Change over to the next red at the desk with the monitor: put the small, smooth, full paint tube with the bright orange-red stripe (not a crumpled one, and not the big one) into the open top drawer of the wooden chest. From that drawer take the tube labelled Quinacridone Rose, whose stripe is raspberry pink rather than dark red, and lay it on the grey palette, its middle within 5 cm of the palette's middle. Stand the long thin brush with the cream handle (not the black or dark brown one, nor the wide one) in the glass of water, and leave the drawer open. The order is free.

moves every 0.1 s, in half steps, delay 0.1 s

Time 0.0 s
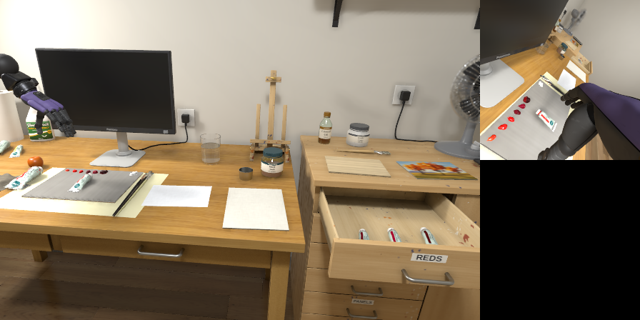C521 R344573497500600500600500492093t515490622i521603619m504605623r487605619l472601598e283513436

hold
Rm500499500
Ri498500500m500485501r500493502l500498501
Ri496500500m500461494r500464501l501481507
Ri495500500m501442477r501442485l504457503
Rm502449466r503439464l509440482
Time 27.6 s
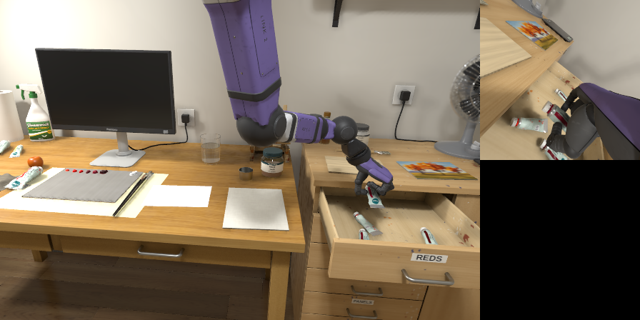C521 R589605455500600504599500489006t518528604i518566605m507532570r492528564l483531556e501537404

B452499499
B448500499
B445501500
B442500500
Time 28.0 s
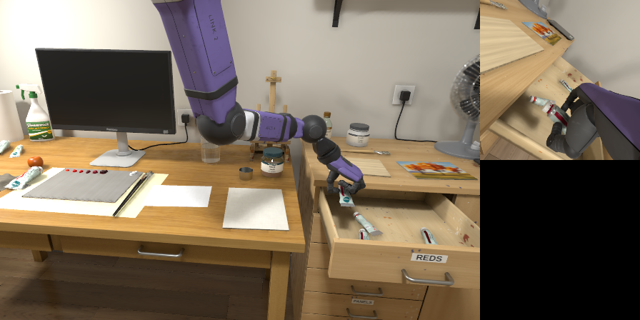C521 R568605456500600504599500488006t518528604i518566605m507532570r492528564l483531556e479537406

B439500500
Rt499507497i501492497 B436500500
B434500500
B432500499
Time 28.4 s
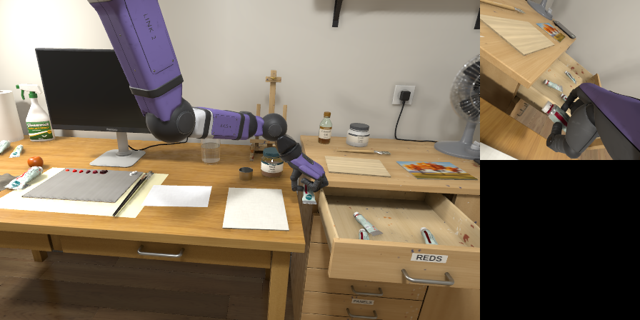C521 R540605459500600504599500488006t518529604i518566605m507532570r492528564l483531556e451537408

B430500499
B428500500
B427500500
B426500500
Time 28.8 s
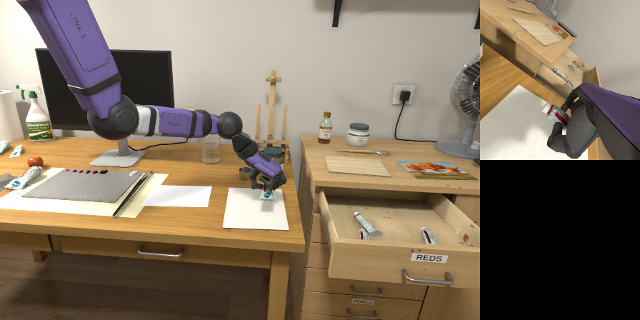C521 R510605461500600504599500488005t517529604i518566605m507532570r492528564l483531556e419537410

B426500500
B426500500
B426500499
B427500499
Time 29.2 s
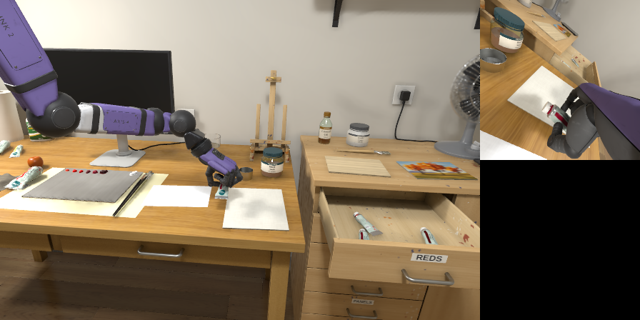C521 R477605464500600504599500488005t517529604i518566605m507532570r492528564l483531556e387537413

B428500500
B428500500
B430499500
B432499499
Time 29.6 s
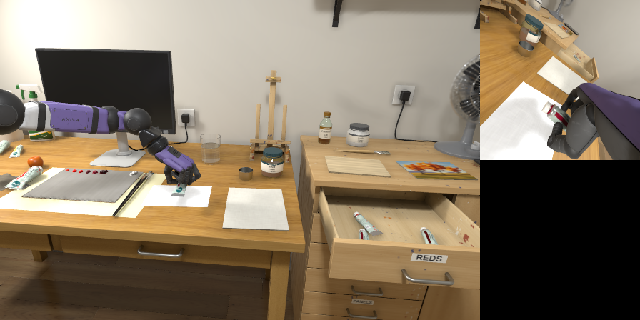C521 R445605466500600504599500488005t517529604i518566605m507532570r492528564l483531556e355537416

B434500499
B436500500
B439500500
B442500500
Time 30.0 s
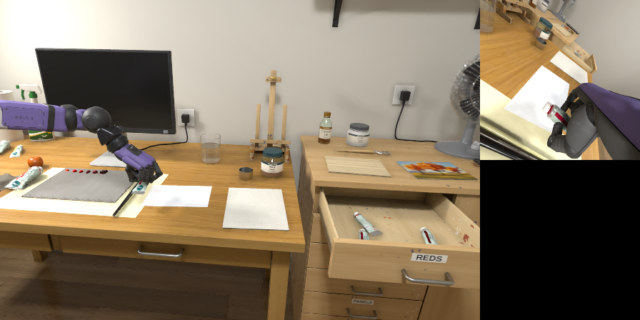C521 R417605468500600504599500488005t517529604i518566605m507532570r492528564l483531556e327537418

B446500500
B449500500
B453500500
B456500500
